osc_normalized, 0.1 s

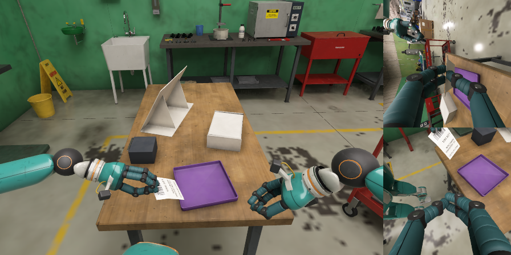R 372 -191 1031, 11 64 -76, 98 -18 0, 0, tips 0 -5 145, 12 4 147, -12 4 146. L 391 92 1010, 19 -88 -44, -9 43 -90, 0, tips 0 5 145, 12 -8 146, -12 -7 146. Base. Camera -15 -118 1495, 82 19 -54, 21 -98 -2

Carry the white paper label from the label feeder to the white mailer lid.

[0.000, 0.000, 0.000, 0.000, 0.000, 0.000, 1.00, 0.000, 0.000, 0.000, 0.000, 0.000, 0.000, 0.000, 0.000, 0.000, 0.000, 0.000, 0.000, 0.000, 0.000, 0.000, 1.00, 0.000, 0.000, 0.000, 0.000, 0.000, 0.000, 0.000, 0.000, 0.000, 0.010, -0.105, 0.033]
